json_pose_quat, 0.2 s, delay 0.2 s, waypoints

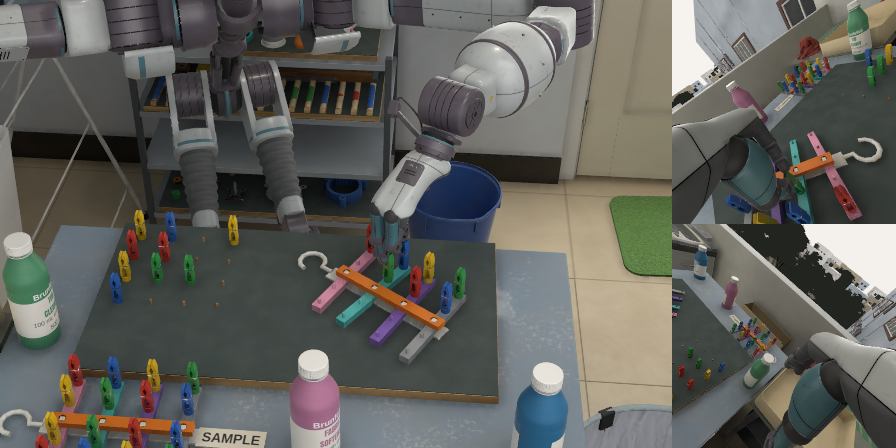R 550 -479 363, 0 0 -100, 100 0 0, 119, tips 21 -14 152, 30 130 154, 6 130 155. L 792 122 98, 5 -10 -99, -70 71 -11, 2, tips 20 -42 152, 24 -73 155, 9 -56 79. Camera 2087 -288 1240, -76 19 -63, 25 97 -1
{"right": {"position": [0.550, -0.479, 0.363], "rotation": [0.000, 0.708, 0.707, 0.000], "gripper": 0.119, "thumb": [0.021, -0.014, 0.152], "index": [0.030, 0.130, 0.154], "middle": [0.006, 0.130, 0.155]}, "left": {"position": [0.792, 0.122, 0.098], "rotation": [0.003, -0.378, 0.924, -0.058], "gripper": 0.002, "thumb": [0.020, -0.042, 0.152], "index": [0.024, -0.073, 0.155], "middle": [0.009, -0.056, 0.079]}}

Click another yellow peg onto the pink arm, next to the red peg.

{"left": {"position": [0.751, 0.068, 0.110], "rotation": [0.004, -0.445, 0.895, -0.045], "gripper": 0.017, "thumb": [0.021, -0.031, 0.153], "index": [0.023, -0.084, 0.155], "middle": [0.009, -0.055, 0.089]}}
